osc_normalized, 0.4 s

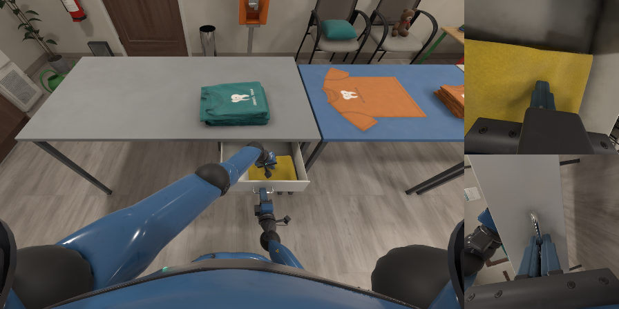R 442 -140 695, 97 0 -24, -24 0 -97, 8. L 587 -204 678, 15 -51 -85, -4 -86 51, 0. Base. Head 0 56. Camera 101 1 1504, 56 0 -83, 0 -100 0

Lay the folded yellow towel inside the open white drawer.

[0.000, 0.000, 0.000, 0.000, 0.000, 0.000, 0.93, 0.003, 0.072, -0.004, 0.000, 0.000, 0.000, 1.00, 0.000, 0.000, 0.000, 0.000, 0.000]
